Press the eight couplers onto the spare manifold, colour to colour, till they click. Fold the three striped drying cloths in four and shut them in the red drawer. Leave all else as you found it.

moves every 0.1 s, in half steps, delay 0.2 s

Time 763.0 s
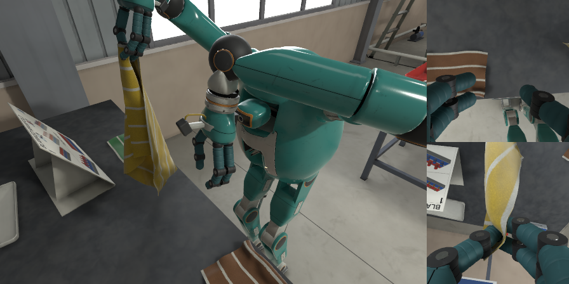C536 R450539388468591474581511442000t500495646i512505648m488504647e466524467 L493588344476596488455500589045t500531645i512469646m488470647e577548326

R500492497509476509500 L502496504501526523500
R501494498509476509500e508492499 L500498503502526524500e552508496
R501494498510476507500 L500496503502528524500
R498492499510476507500 L502496504500528524500
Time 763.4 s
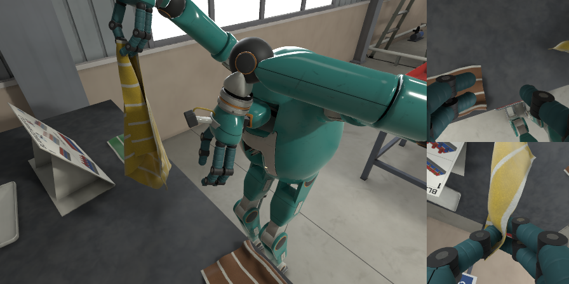C536 R451537388468591474589520460000t500495646i512505648m488504647e467523466 L493587345460591495475495597045t500531645i512469646m488470647e587551325

R500494497509476509500 L499498504501526523500
R500494497509474509500 L498498503501526523500
R500492497509474509500 L498496503501528523500
R501492498510476507500 L500498503501528523500
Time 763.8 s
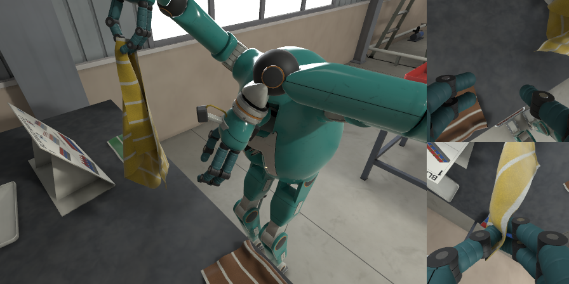C536 R450535387467591474594528478000t500495646i512505648m488504647e468522465 L493586346444583505497492600045t500531645i512469646m488470647e597554324

R501492498510476507500 L500498503502528524500
R500494497509476509500 L500498503502528524500
R500494497509476509500 L498496503501528523500
R500494500509476509500 L498496503501526523500
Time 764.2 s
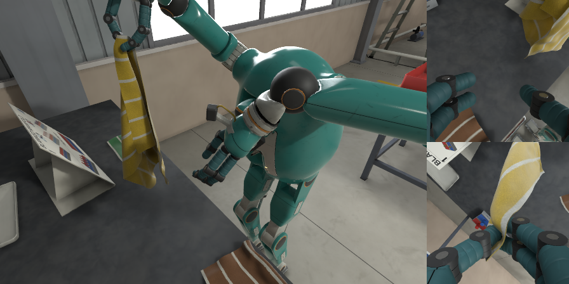C536 R450533387467591474594534498000t500495646i512505648m488504647e469522464 L492586347433572518520493598045t500531645i512469646m488470647e605557325

R500492500509476509500 L498496503501526523500
R498494499508480506500 L499498502500522520500
R500496497505486504500 L499498502499516514500
R500498500502492501500 L500500500500508507500
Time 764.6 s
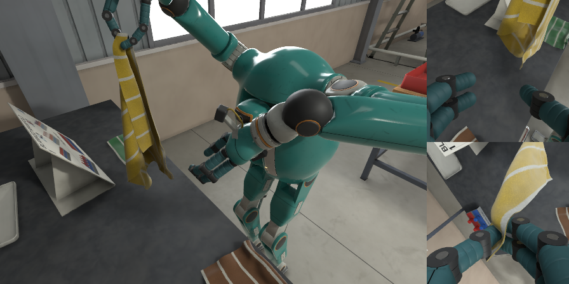C536 R450532386466590474590539517000t500495646i512505648m488504647e470522462 L492585348427561532539498592045t500531645i512469646m488470647e608560325

R500500500
hold
R500500500
hold
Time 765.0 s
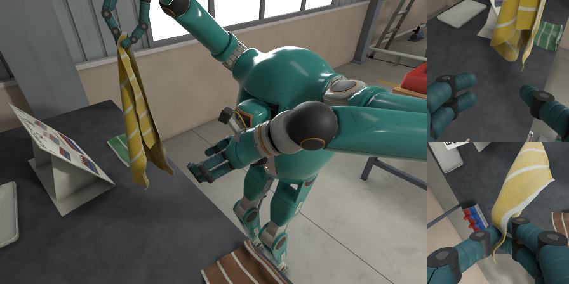C536 R450532386466590474589540523000t500495646i512505648m488504647e470522462 L492584348426557536544500590045t500531645i512469646m488470647e609561325

hold
hold
hold
hold
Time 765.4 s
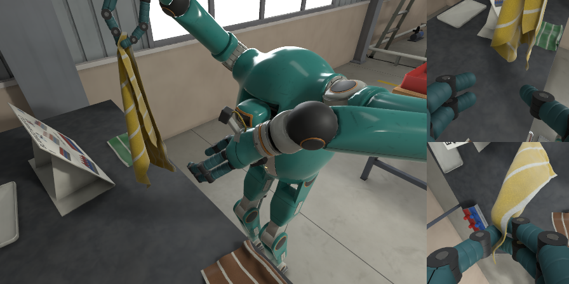C536 R450532386466591474589540522000t500495646i512505648m488504647e470522462 L492585348426557536544500590045t500531645i512469646m488470647e609561325

hold
hold
hold
hold
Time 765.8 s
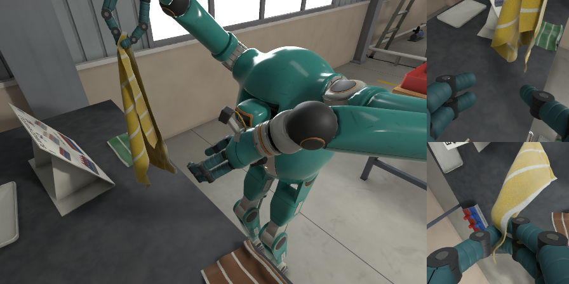C536 R450532386466590474589540522000t500495646i512505648m488504647e470522462 L492585348426557536544500590045t500531645i512469646m488470647e609561325

hold
hold
hold
hold
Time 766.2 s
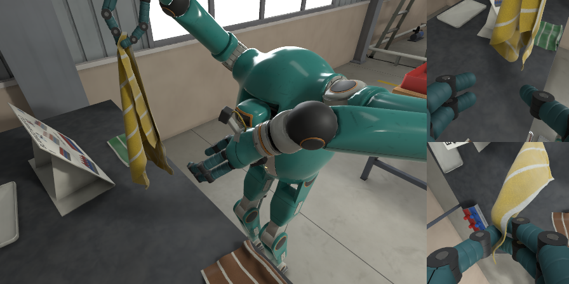C536 R450532386466590474589540522000t500495646i512505648m488504647e470522462 L492585348426557536544500590045t500531645i512469646m488470647e609561325

hold
hold
hold
hold
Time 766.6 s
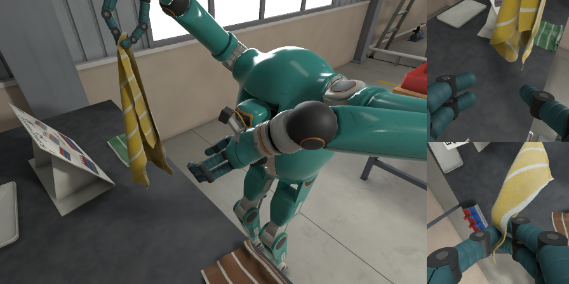C536 R450532386466590474589540522000t500495646i512505648m488504647e470522462 L492585348426557536544500590045t500531645i512469646m488470647e609561325

hold
hold
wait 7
L493502507502502504500t500496500i500504500m500504500
L487504515504504508500t500497500i500502500m500502500
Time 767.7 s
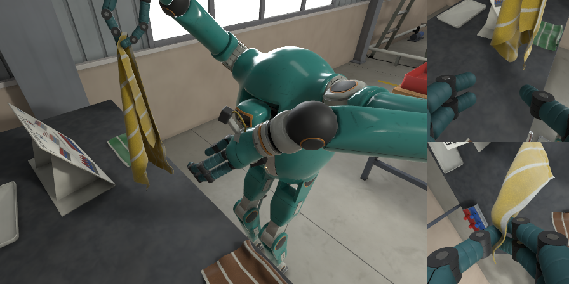C536 R450532386466590474589540522000t500495646i512505648m488504647e470522462 L492585348426557536544500590045t500531645i512469646m488470647e609561325

L479508522508506513500i500502500m500503500
L474510526511508515500t500497500i500502500m500502500
L472510529510508517500t500493498i500506499m500506499
L471508531510508517500t500499500i500501500m500501500e480520490
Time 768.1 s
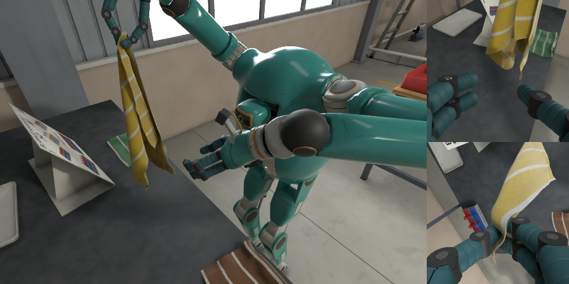C536 R450532386466590474589540522000t500495646i512505648m488504647e470522462 L488586352424549542548499588039t500528645i512472646m488473647e606564323

L471510531510510517500i500501500
L472510529510510517500i500499501
L478508524508506513500
L484506518506504509500
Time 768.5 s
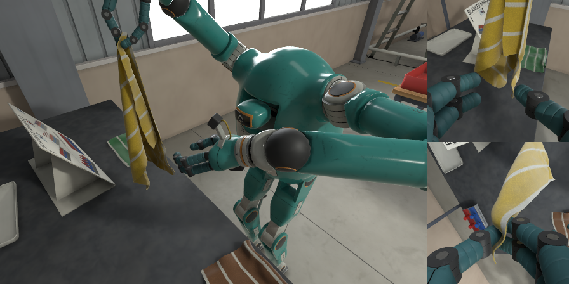C536 R450532386466590474589540522000t500495646i512505648m488504647e470522462 L481588359422536551554499584035t500527645i512474646m488474646e601570321

L491502509504502505500
hold
L500500500
hold
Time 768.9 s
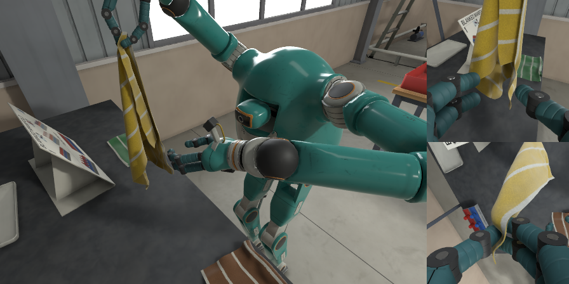C536 R450532386466590474589540522000t500495646i512505648m488504647e470522462 L479588362421531553556500583036t500527645i512474647m488474646e599573320

hold
hold
hold
L494500501500506503500t500499500i500501500m500501500
L489500502500512503500t500495499i500504499m500504499
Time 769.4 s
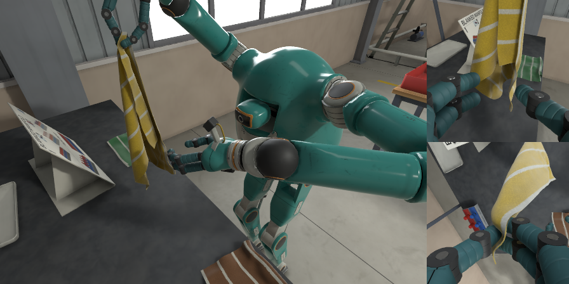C536 R450532386466590474589540522000t500495646i512505648m488504647e470522462 L479588362421531553556499583036t500527645i512474647m488474646e599573320

L480500503502518501500t500499500i500501500m500501500
L475498504503520502500t500495499i500505499m500504499
L472498504503522502500t500499500i500502500m500502500
L474498506502524504500t500497500i500503500
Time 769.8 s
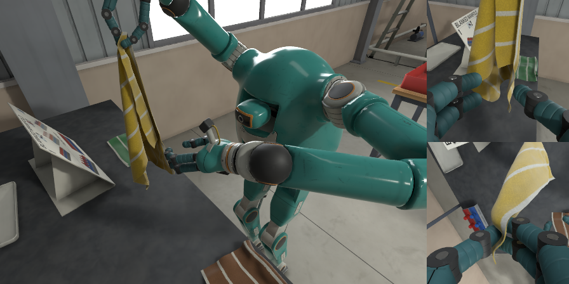C536 R450532386466590474589540522000t500495646i512505648m488504647e470522462 L476588362427530561564500577031t500524645i512476646m488476646e592579319

L474498506502524504500t500500501i500500501m500501501
L472500504502522504500t500497500i500503500m500502500
L472500504503522502500t500501500i500499500m500500501e440512508
L474498506503522502500t500501500i500499500e439508510
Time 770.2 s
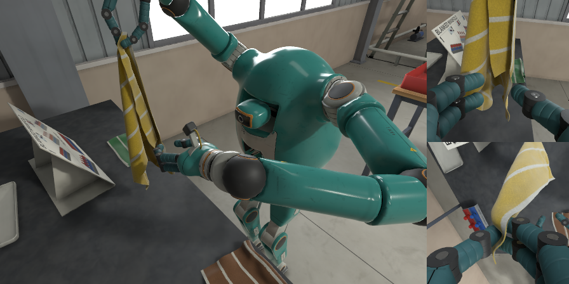C536 R450532386466590474589540522000t500495646i512505648m488504647e470522462 L470588364438527573576500565027t500522645i512478647m488478646e579585319

L474498506500524503500i500499500m500499500
L472502504500522503500
L476498502500518503500
L485500504502512501500
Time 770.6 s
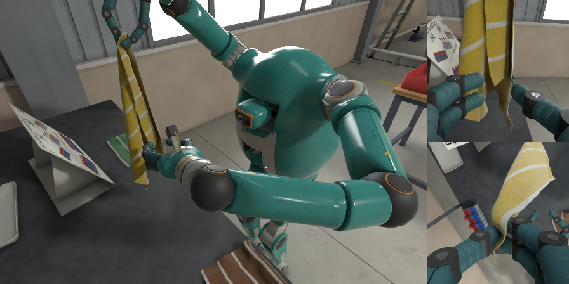C536 R450532386466591474589540522000t500495646i512505648m488504647e470522462 L465588365451525584586500550027t500523645i512478647m488478647e565587322

L493500503502506501500
hold
hold
L500500500
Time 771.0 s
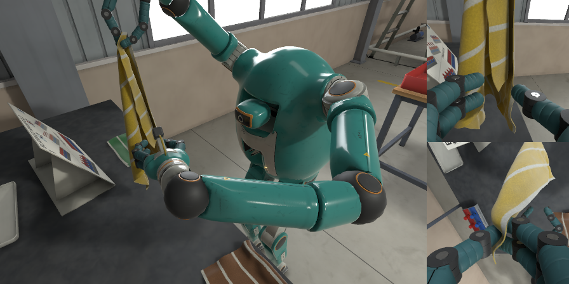C536 R450532386466590474589540522000t500495646i512505648m488504647e470522462 L462588366458524588590501543028t500523645i512478647m488478646e560588324

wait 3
L496502505t500497500i500504500m500504500
L493504510t500498500i500502500m500502500
L488504516t500494499i500505499m500505499
L488506521t500499500i500501500m500501500
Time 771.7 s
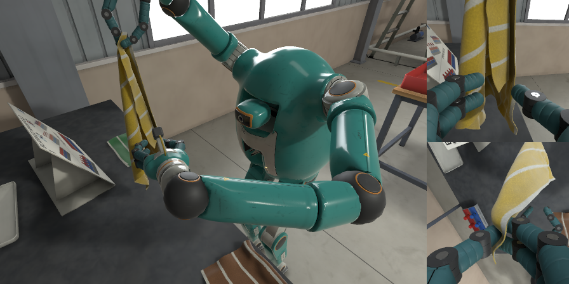C536 R450532386466590474589540522000t500495646i512505648m488504647e470522462 L462588367458524587590501543025t500522645i512479647m488479646e559588324

L486508522t500496499i500504499m500504499
L486508522t500500501i500501501m500501501
L486506522t500497499i500502499m500502499
L488506523t500502501i500499501m500499501
